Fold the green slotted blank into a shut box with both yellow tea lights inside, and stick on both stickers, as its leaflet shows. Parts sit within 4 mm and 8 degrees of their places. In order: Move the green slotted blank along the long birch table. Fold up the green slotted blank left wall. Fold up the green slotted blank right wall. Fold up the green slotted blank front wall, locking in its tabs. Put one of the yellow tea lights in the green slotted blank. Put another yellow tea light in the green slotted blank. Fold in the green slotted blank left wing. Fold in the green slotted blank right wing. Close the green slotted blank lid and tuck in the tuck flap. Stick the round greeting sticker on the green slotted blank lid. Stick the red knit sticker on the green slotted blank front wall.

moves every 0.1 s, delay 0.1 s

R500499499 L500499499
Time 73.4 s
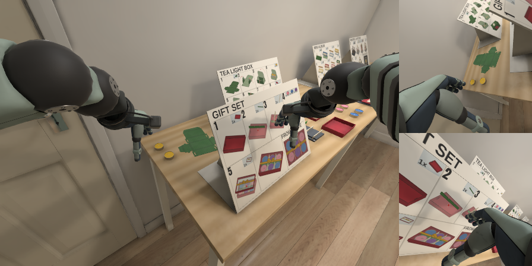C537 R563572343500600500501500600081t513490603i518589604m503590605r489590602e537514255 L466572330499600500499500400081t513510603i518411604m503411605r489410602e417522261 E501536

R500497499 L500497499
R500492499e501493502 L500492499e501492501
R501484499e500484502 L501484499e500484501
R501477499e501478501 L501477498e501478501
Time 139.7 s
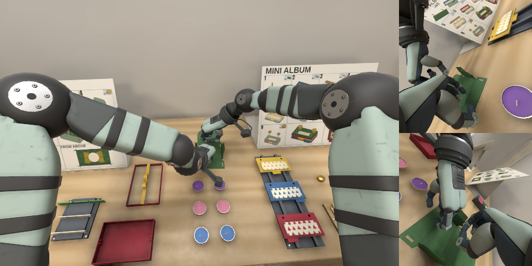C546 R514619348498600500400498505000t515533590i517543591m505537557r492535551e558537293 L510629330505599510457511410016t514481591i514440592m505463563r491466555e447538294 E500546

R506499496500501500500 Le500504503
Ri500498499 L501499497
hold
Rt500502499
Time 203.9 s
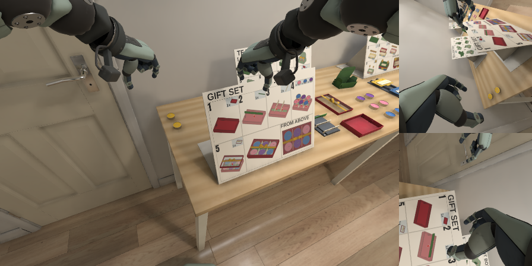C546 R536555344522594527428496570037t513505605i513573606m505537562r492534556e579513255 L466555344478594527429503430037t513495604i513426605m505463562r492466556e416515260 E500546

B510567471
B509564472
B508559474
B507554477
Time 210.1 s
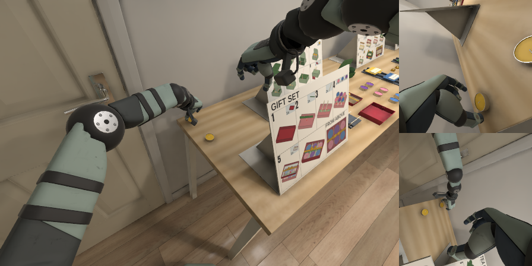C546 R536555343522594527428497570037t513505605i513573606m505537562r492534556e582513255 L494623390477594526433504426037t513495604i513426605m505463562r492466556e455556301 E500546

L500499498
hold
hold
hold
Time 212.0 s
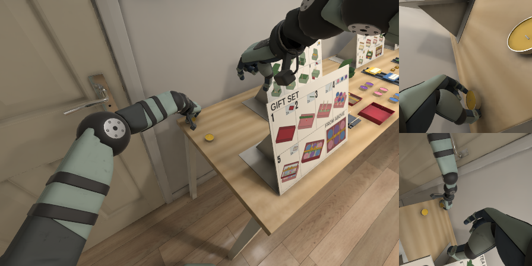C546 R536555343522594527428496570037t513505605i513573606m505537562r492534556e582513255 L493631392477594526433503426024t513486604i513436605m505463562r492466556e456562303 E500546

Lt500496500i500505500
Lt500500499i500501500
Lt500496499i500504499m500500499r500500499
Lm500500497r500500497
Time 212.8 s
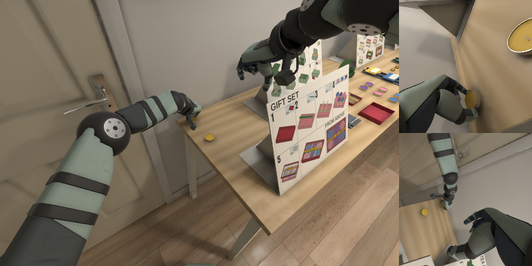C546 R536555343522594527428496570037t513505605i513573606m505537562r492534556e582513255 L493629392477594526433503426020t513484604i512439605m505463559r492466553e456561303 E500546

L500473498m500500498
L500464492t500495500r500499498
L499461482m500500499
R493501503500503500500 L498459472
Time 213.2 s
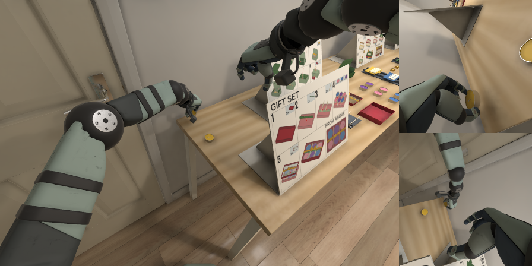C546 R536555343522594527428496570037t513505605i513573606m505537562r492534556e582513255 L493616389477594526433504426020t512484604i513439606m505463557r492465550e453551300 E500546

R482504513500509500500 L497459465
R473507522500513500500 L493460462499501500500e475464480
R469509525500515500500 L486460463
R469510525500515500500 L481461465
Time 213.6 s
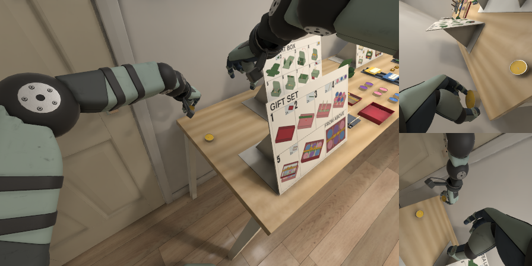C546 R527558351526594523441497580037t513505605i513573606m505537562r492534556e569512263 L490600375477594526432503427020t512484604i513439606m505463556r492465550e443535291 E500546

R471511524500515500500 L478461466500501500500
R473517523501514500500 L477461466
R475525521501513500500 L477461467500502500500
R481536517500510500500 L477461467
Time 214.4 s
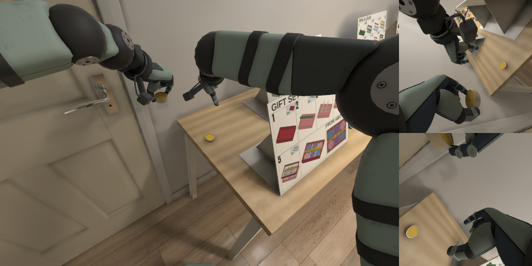C546 R512586365531594515464497593037t513505605i513573606m505537562r492534556e546523280 L471567347478594526430503429020t512484604i513439606m505463556r492465550e420518264 E500546

R501554499 L477461467500501500500e479498472
R501554499 L482470475e484501482
R501553499 L491485487499501500500
R501548499e499524519 L499496497
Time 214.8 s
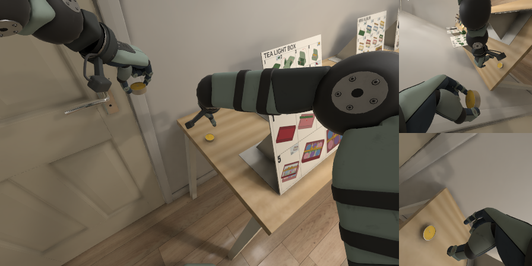C546 R513609365531594515464497593037t513505605i513573606m505537562r492534556e547531288 L464556338479594527429504430020t512484604i513439606m505463556r492465550e414517256 E500546

R501538499
R501525499
R500513499
R500505498
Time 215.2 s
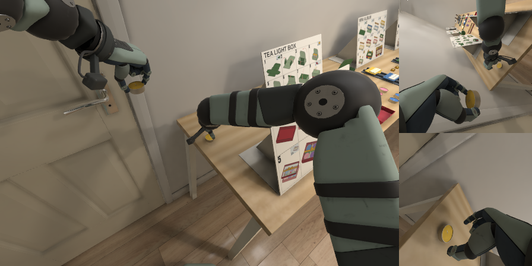C546 R512621365531594515464497593037t513505605i513573606m505537562r492534556e546537292 L464555338479594526429503430020t512484604i513439606m505463556r492465550e413517255 E500546

R501501499
hold
Lt501495499
hold
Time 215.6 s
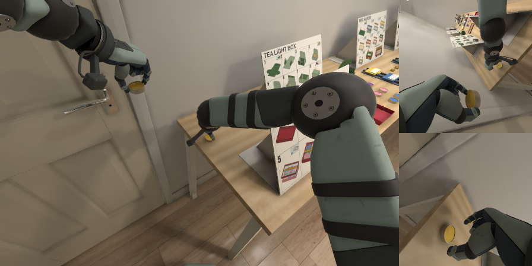C546 R513621365531594515464497593037t513505605i513573606m505537562r492534556e546537292 L464555338479594526429503430020t512484604i513439606m505463556r492465550e414517256 E500546

hold
R502509500t500502500i500499500
R503518501t500504500i500496500
R502520501t500505500m500500499r500500499
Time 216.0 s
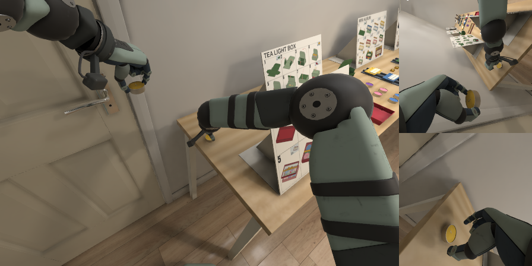C546 R513625365531594515464497593035t513507605i513572606m505537562r492534556e546539294 L464555338479594526429503430020t513484604i513439606m505463556r492465550e414517256 E500546

R501514500t500501500i499500500m499500500
R501507498i499500500m499500500
R501502498t500504500i500495500m500500499
Rt500501500i501500500m501500500r500500501 L501499498
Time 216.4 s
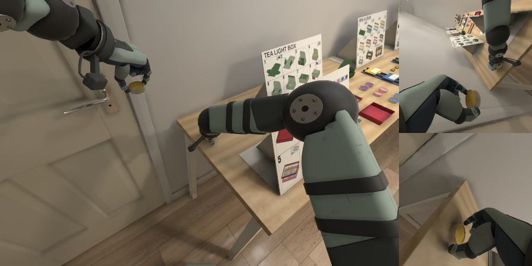C546 R513629365531594515464497593032t513509605i512570606m505537562r492534555e545541295 L464555338479594526429503430020t513484604i513439606m505463556r492465550e414517256 E500546

Rt500502500i501499500
Rt500499500m500500501
hold
hold
R502499500
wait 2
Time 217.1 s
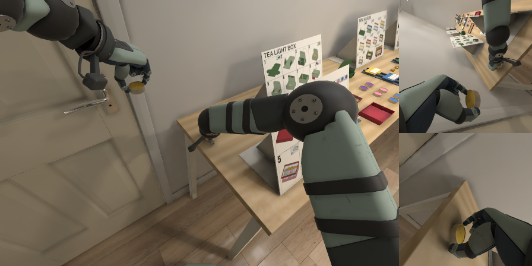C546 R513629365531594515464497593031t513510605i513569606m505537563r492534556e545542295 L464555338479594526429503430020t513484604i513439606m505463556r492465550e414517256 E500546

hold
Rt500503500i500497500
R502500500t500505500i500496500
Ri500495500
Rt500504500i500495500
Rt500504500i500495500
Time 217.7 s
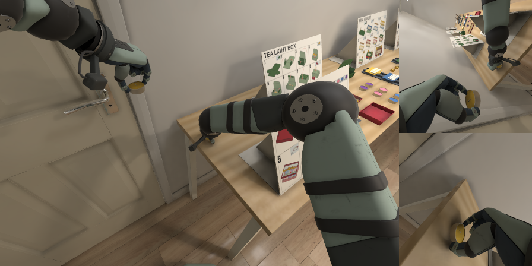C546 R514629366531594515464497593025t513514605i513565606m505537563r492534556e545542295 L464556338479594526429503430020t513484604i513439606m505463556r492465550e414517256 E500546

Rt500504500i500495500
Rt499504500i499494500
Rt500502499i500497499r500500499
Rt500504499i500495499m500500498r500500498
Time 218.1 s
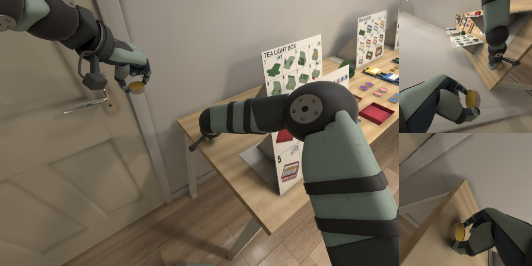C546 R514629366531594515464497593021t513516605i512561606m505537563r492534556e545542295 L464556338479594526429503430020t513484604i513439606m505463556r492465550e414517256 E500546

R501498499t501505499m500500497r500500497
R501493499t500507499i500493499
R501487499m500500497r500500498
R501478499t500507499i501493499m500500497r500500498
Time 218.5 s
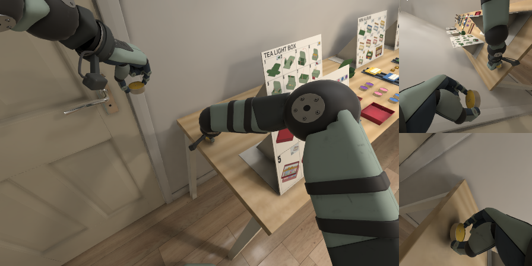C546 R514627366531594515464497593020t513516604i512561605m505537559r492534553e546540294 L464556338479594526429503430020t513484604i513439606m505463556r492465550e414517255 E500546

R501469499r500500498
R500458499m500500498
R500450499r500501498
R501445499
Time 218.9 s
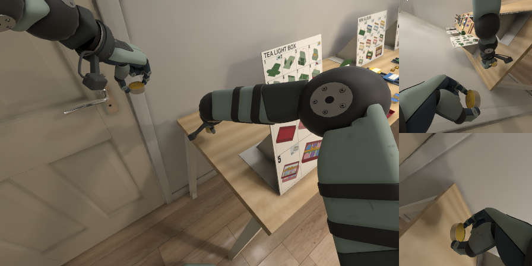C546 R514611366531594515464497593020t513516604i513561605m505537557r492534551e547532289 L464556338479594526429503430020t513484604i513439606m505463556r492465550e414517256 E500546

R501443499
R501442499
R501443499e499486486
R501443499
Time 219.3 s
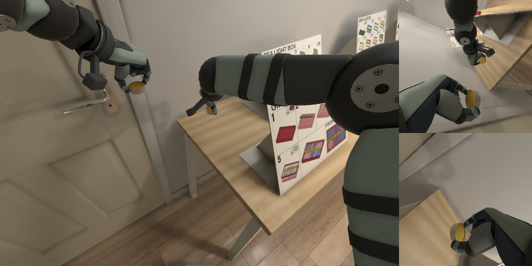C546 R514587366531594515464497593020t513516604i513561605m505537556r492535550e548523281 L464555338479594526429503430020t513484604i513439606m505463556r492465550e414517256 E500546

R501443499
R504445496500499500500
R508448491500496500500
R517458481500490500500
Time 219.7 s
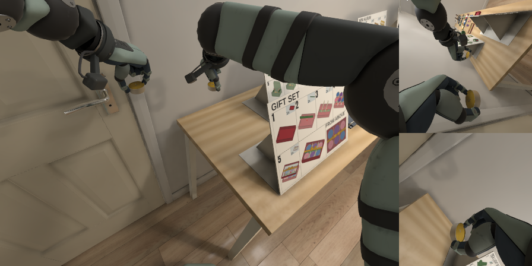C546 R515564364531594516462497592020t513516604i513561605m505537556r492535550e547518274 L464556338479594526429503430020t513484604i513439606m505463556r492465550e414517256 E500546

R525470472500486500500
R531483466500483500500
R531491465500482500500
R529496467500482500500
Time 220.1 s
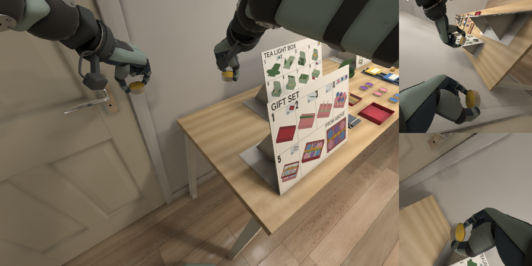C546 R526555352526594523442496581020t513516604i513561605m505537556r492535550e566511263 L464555338479594526428503430020t513484604i513439606m505463556r492465550e413517256 E500546

R525497471500484500500
R517498480499489500500
R510499488499494500500
hold
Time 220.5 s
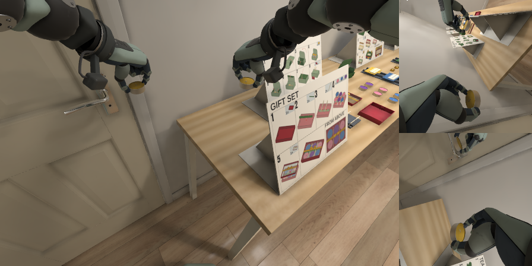C546 R533555344522594527428497570020t513516604i513561605m505537556r492535550e579512256 L464555338478594526429503430020t513484604i513439606m505463556r492465550e413517256 E500546

hold
R500499499
hold
hold
B499495501
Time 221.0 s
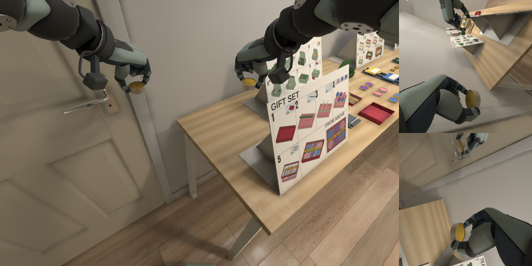C546 R534555343522594527428497570020t513516604i513561605m505537556r492535550e580512255 L464555338479594526429503430020t513484604i513439606m505463556r492465550e413517256 E500546

B498487504
B497478508
B496469511
B495460514
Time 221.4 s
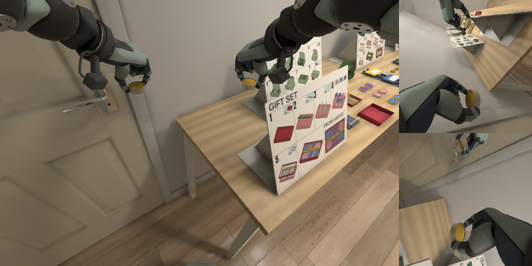C546 R534555343522594526428497570020t513516604i513561605m505537556r492535550e583512255 L464556338479594526429503430020t513484604i513439606m505463556r492465550e416517255 E500546

B494452516
B494445518
B493440520
B492436522
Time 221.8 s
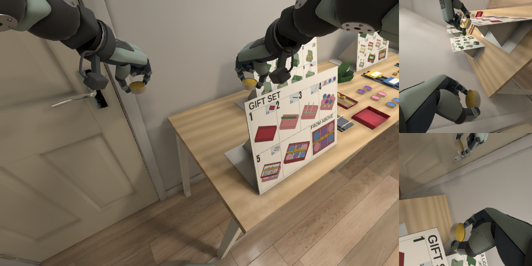C546 R534555343522594527428497570020t513516604i513561605m505537556r492535550e584512256 L464555338479594526428503430020t513484604i513439606m505463556r492465550e417517255 E500546

B492433523
B492429524
B492428524
B492429524
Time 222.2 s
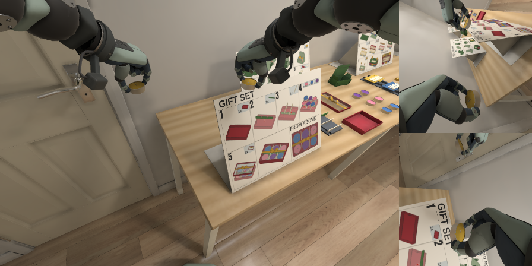C546 R534555343522594527428497570020t513516604i513561605m505537556r492535550e584512256 L464556338479594526429503430020t513484604i513439606m505463556r492465550e417517255 E500546

B492431524
B492433523
B492437521
B493443519
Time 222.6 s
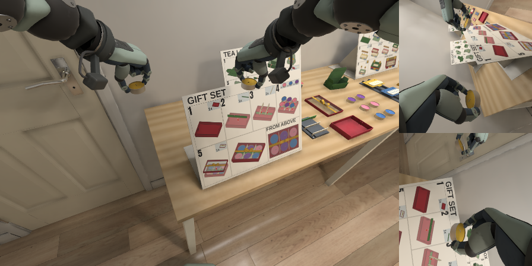C546 R534555343522594526428497570020t513516604i513561605m505537556r492535550e582512256 L464555338478594526429503430020t513484604i513439606m505463556r492465550e416517255 E500546

B494449518
B495456515
B495464512
B496473509
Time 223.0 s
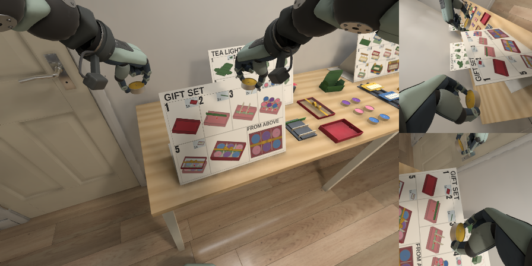C546 R534555343521594527428497570020t513516604i513561605m505537556r492535550e581512256 L464555338478594526429503430020t513484604i513439606m505463556r492465550e414517256 E500546

B497482507
B499491504
B501496501
B503495500
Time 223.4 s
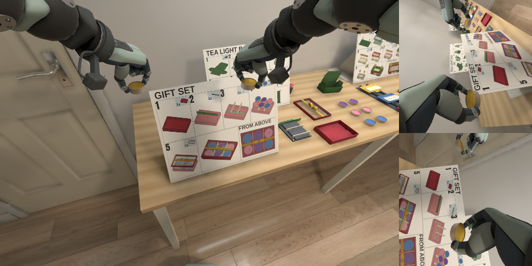C546 R533555343521594527428497570020t513516604i513561605m505537556r492535550e579512256 L463555338478594526429503430020t513484604i513439606m505463556r492465550e413517256 E500546

B504490501
B506485502
B509480502
B511475502
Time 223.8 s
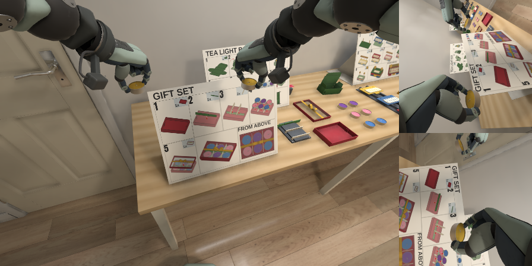C546 R534555343522594527428497570020t513516604i513561605m505537556r492535550e582512256 L464556338479594526429503430020t513484604i513439606m505463556r492465550e415517257 E500546

R501500500 B513471503
B515467504
B517463504
B519459504
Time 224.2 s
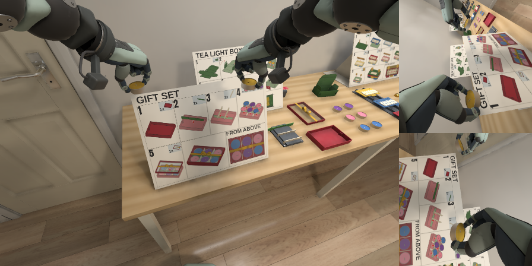C546 R534555343522594527428497570020t513516604i513561605m505537556r492535550e582512257 L464556338479594526429503430020t513484604i513439606m505463556r492465550e416517257 E500546

B520455504
B522452505
B524448506
B526445506
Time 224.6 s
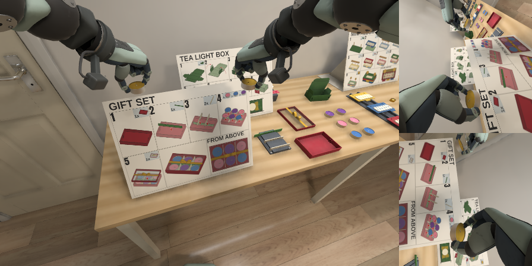C546 R534555343522594527428497570020t513516604i513561605m505537556r492535550e583512257 L464555338479594526429503430020t513484604i513439606m505463556r492465550e416517257 E500546

B526442506
B527439506
B529437507
B530435507
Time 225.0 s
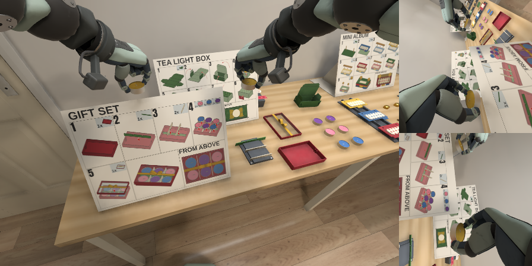C546 R534555343522594527428497570020t513516604i513561605m505537556r492535550e583512257 L464556338479594526429503430020t513484604i513439606m505463556r492465550e417517257 E500546

B531433507
B531432507
B532431507
B532430507
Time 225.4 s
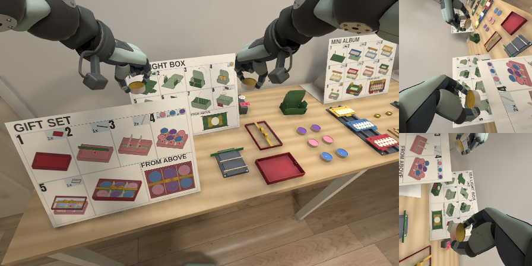C546 R534555343522594526428497570020t513516604i513561605m505537556r492535550e583512257 L464556338479594526429503430020t513484604i513439606m505463556r492465550e417517257 E500546

B532429507
B532429508
B532430508
B532431507
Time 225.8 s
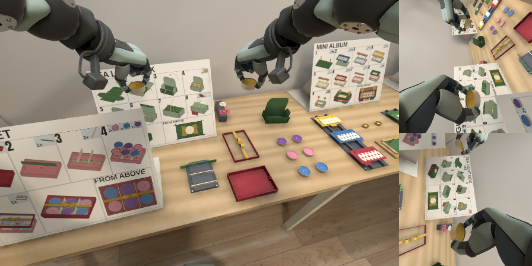C546 R534555343522594527428497570020t513516604i513561605m505537556r492535550e583512257 L464555338478594526429503430020t513484604i513439606m505463556r492465550e417517257 E500546

B532431507
B531432507
B530434507
B529436507
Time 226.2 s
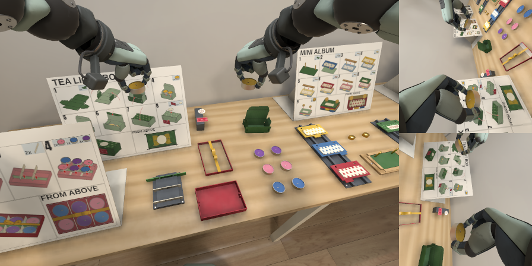C546 R534555343521594526428497570020t513516604i513561605m505537556r492535550e583512257 L464556338478594526429503430020t513484604i513439606m505463556r492465550e416517257 E500546

Rt501507500m500500499 B529438507
B527441506
B526444505
B524446506
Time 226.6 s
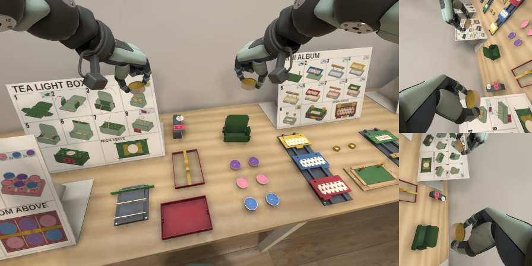C546 R534555343521594526428497570020t513516605i513561605m505537556r492535550e582512257 L464555338478594526429503430020t513484604i513439606m505463556r492465550e416517257 E500546

B523449506
B522452505
B520457504
B518461504
